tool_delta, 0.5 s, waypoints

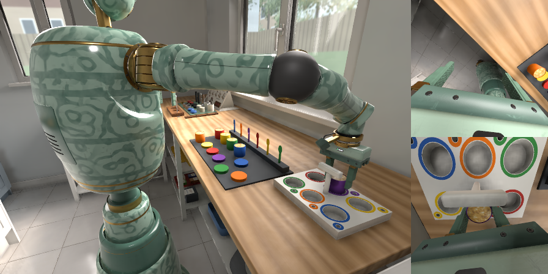R 386 360 530, 1 100 1, -50 0 87, 49. L -236 232 1192, 0 100 0, 75 0 -66, 110. Base. Camera 419, -2 36 93, 100 4 0

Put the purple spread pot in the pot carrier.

R500500517500500500497 L500500500
